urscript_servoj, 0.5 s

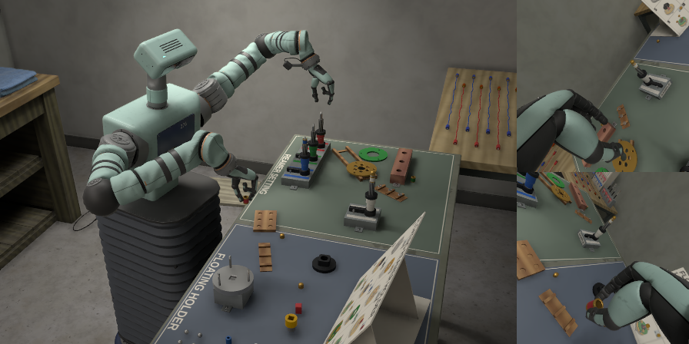R joints 81 74 -50 117 113 -80 44, 470 -160 1103, -1 0 -100, 73 68 0, 4, tips 13 26 104, 13 50 105, 6 37 53. L joints 120 101 -84 114 122 -91 68, 456 329 1209, 0 0 -100, -100 0 0, 19, tips 13 -17 105, 13 -62 105, 5 -36 62. Torso joints 246. Base. Camera 1252 -1293 1952, -48 73 -49, 85 53 -3
servoj([1.4093, 1.2938, -0.8664, 2.0456, 1.9786, -1.4039, 0.7738]) # right
rq_move(241) # right
set_thumb([0.013, 0.026, 0.104]) # right
set_index([0.013, 0.050, 0.105]) # right
set_middle([0.006, 0.037, 0.053]) # right
servoj([2.0891, 1.7580, -1.4618, 1.9875, 2.1339, -1.5854, 1.1849]) # left
rq_move(194) # left
set_thumb([0.013, -0.017, 0.105]) # left
set_index([0.013, -0.062, 0.105]) # left
set_middle([0.005, -0.036, 0.062]) # left
set_torso([0.246])
set_base([0.000, 0.000, 0.0000])

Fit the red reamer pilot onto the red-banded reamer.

servoj([1.4126, 1.2914, -0.8682, 2.0462, 1.9779, -1.4066, 0.7781]) # right
rq_move(255) # right
set_thumb([0.014, 0.034, 0.102]) # right
set_index([0.014, 0.042, 0.103]) # right
servoj([2.0879, 1.7613, -1.4619, 1.9873, 2.1342, -1.5830, 1.1808]) # left
rq_move(195) # left
set_base([0.023, 0.041, 0.2082])
